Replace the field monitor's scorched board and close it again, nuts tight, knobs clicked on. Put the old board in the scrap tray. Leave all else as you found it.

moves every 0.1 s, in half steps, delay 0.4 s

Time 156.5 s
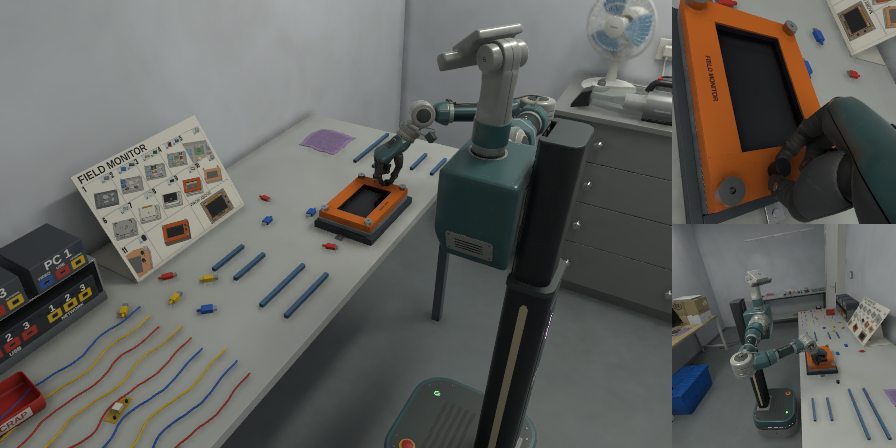C535 R532715611499600500406499466000t515538622i515563624m507544569r490541561l479540555e635667618

R500500497496500510500m500500497l500501498
R501500496495500514500t507542473m500501498r499501498
R503500497495500514500e517568470
R503500497495500514500
R503500497496500513500
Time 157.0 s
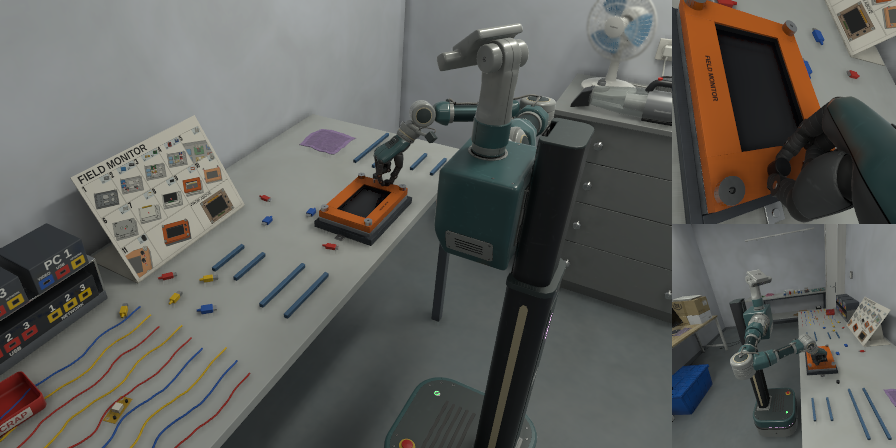C535 R532715611496600499406496466000t515538622i516563624m507544564r490542557l478541552e636672616

R503498497496500513500
R503498497496500513500
R501498499496500513500
R501498499496500510500
R500498497497500506500
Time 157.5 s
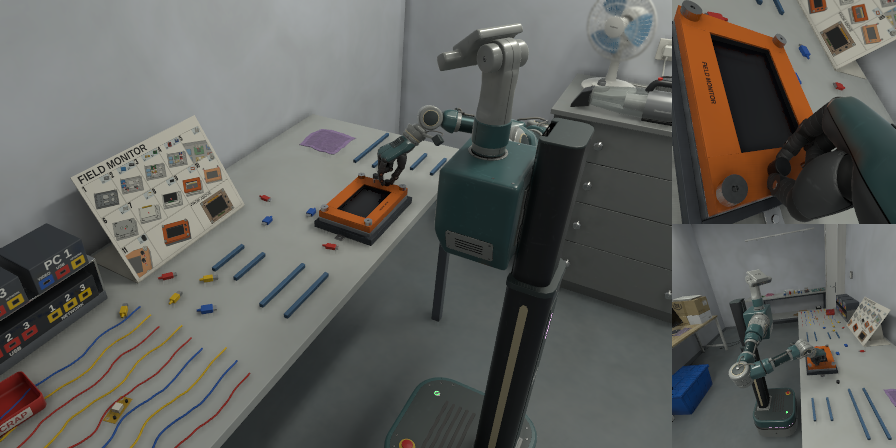C535 R532715611485599495407484467000t515538622i515563624m507545563r490542556l478542551e640686609

Rt507540474i511453469r500501500
hold
hold
R497498494504500493500t502522490i505473489
R494498495507500484500t499500500i500499500r500499500
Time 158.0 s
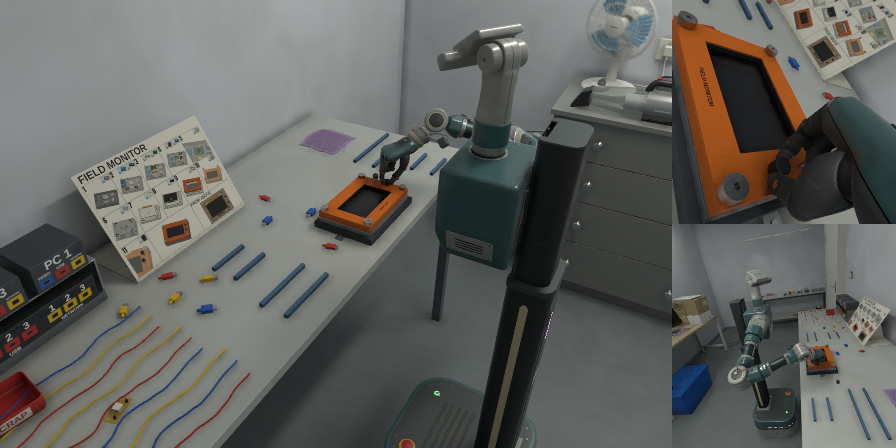C535 R532715611477597492409476467000t516539622i515563624m507545563r490542556l478542551e642691606

R493498493506500479500t499499500i500501500
R494498495506500479500i500502500
R493496496508500480500t500501499
R493498496506500481500
R497498497505500488500t500500499i500502500
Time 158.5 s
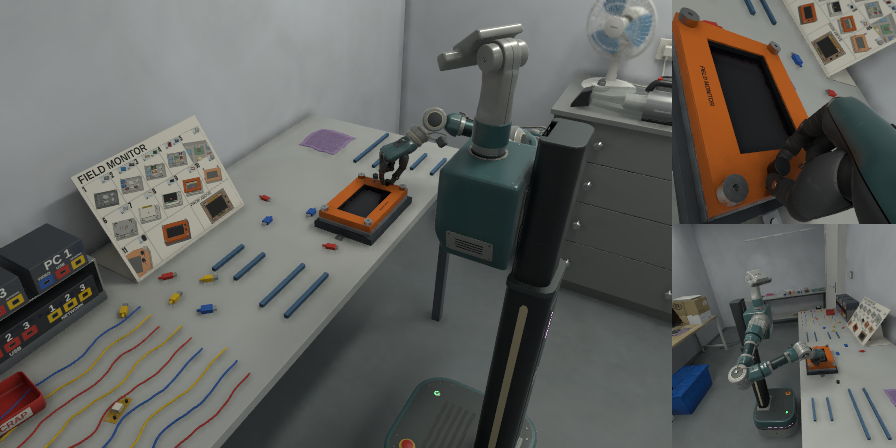C535 R532715611486599496407486467004t516535623i515565625m507545563r490542556l478542551e639684611

Ri500501500
R500496497i500499500
R500492497500500500500t500502499i500497500
hold
hold
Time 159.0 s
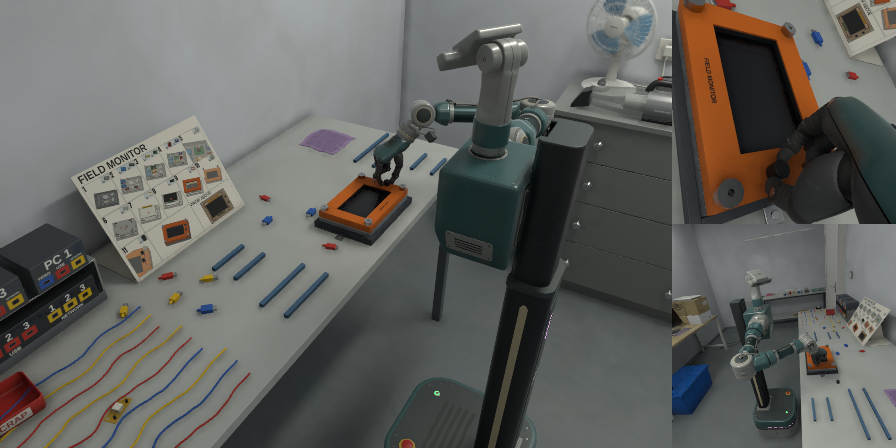C535 R531715611499600500406499466007t515534623i515566625m507545563r490542556l478542551e635669618

Ri500498500
Rt500497502i501497500m499499511r500498509l501498508
Rt500501501i501493498m500499509r500499508l501498507
Rt501505499i502490497m500500502r500500502l500500502
Rt501507498m500500497l500500498
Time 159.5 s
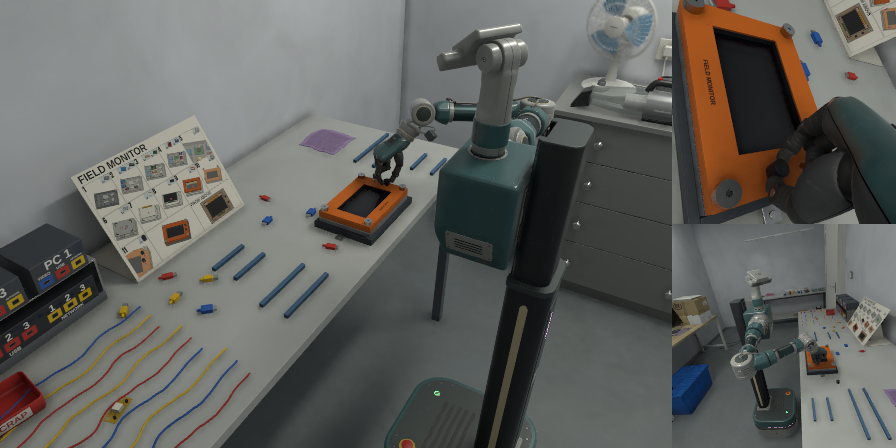C535 R531714611499600500406499466005t516535622i515565625m507545563r490542556l478542551e635669618

R500496497t501508498i501492498m500500497l501500498
R500490497m500500497r500501497l501501498
R500484497m500500497l500501498
R500484497i501491498m500500497r500501497l500500498
R500488497t500508498m500500497r500501497l500500498
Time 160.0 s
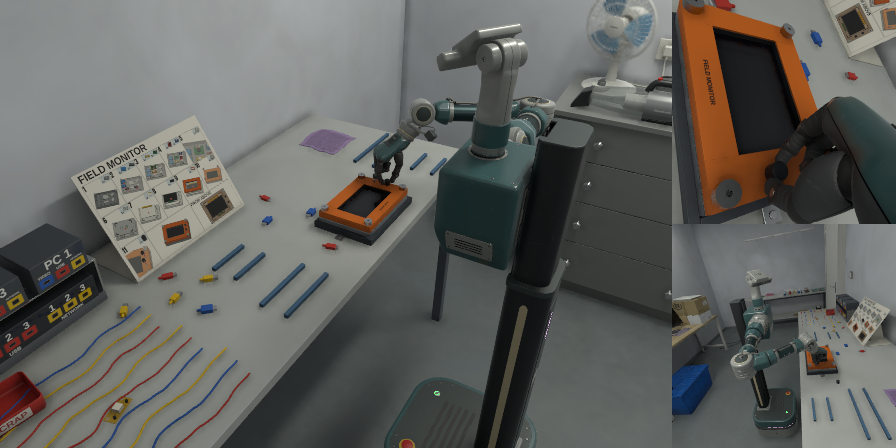C535 R531714611499600500406499466004t516533623i516562624m506543569r490541561l479540555e635669618

R500494497
Rt500510497i501491497m500501498l500501499
R500498497
hold
R505492515
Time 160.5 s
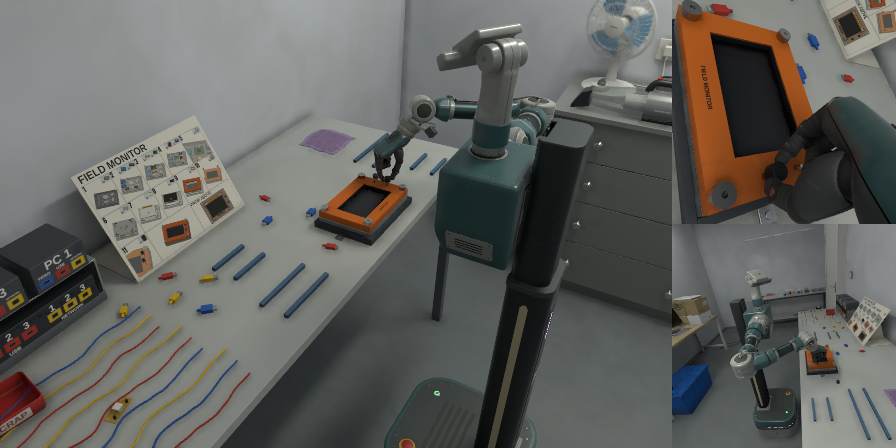C535 R531711611499600500406499466004t515533624i516561625m507544564r490542557l478541552e635668618

R510478548
R517476579
R522486594
R522510591
R518536580e496486504
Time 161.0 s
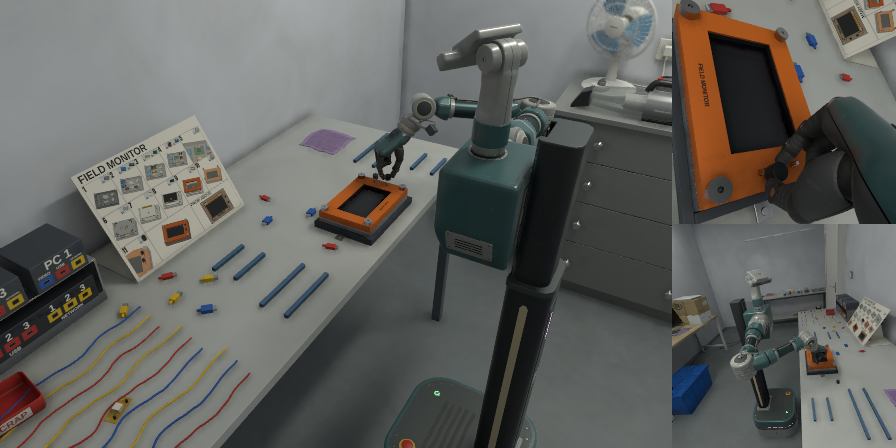C535 R533708618499600500406499466004t515533623i515561625m507545562r490542556l478542551e635670617

R512564555501500499500
R507588525
R503582503
R500550497
R500522497
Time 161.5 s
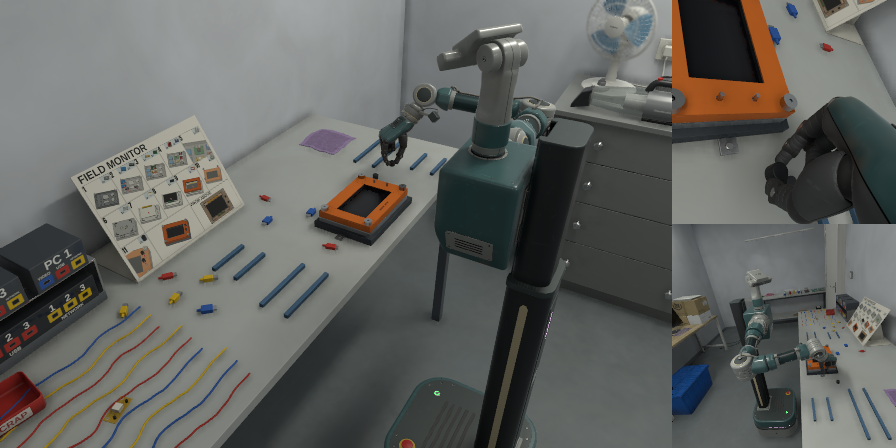C535 R537714637499600500406499466004t515533623i515561625m507545562r490542556l478542551e634669618

R500512497
R500508497
R500502497
hold
hold
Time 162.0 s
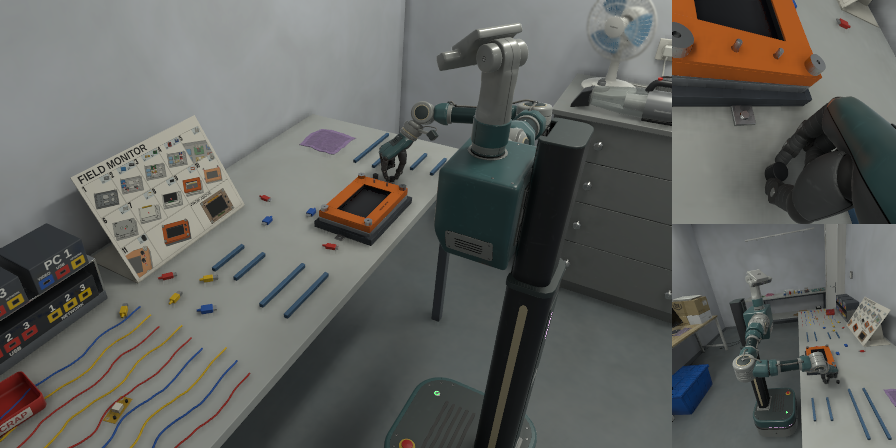C535 R537727638499600500406499466004t515533623i515561625m507545562r490542556l478542551e634672618

Rt501505499i501495499
Rt499500500i500499500
Rt500499500i500501500
Rt500498500i500501500
Rt500498500i500502500
Rt500498500i500503500
Rt500497500m500500502r500499501l500499501
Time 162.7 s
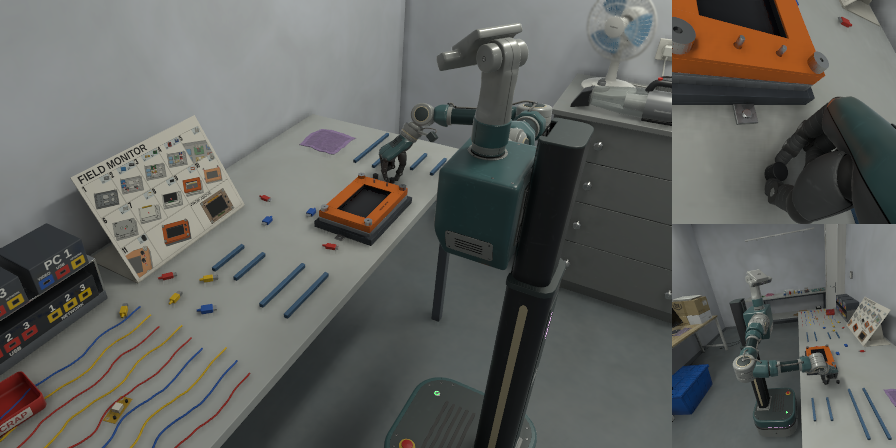C535 R537728638499600500406499466006t515532624i515562625m507545562r490542556l478542551e634672618

Rt501497500i500502500m500499506r500497503l500499504
Rt501497500i500502500r500499506l500499503
Rm500500505r500499505l501499506
Rm500500502
Rm500500502r500500502l501499504
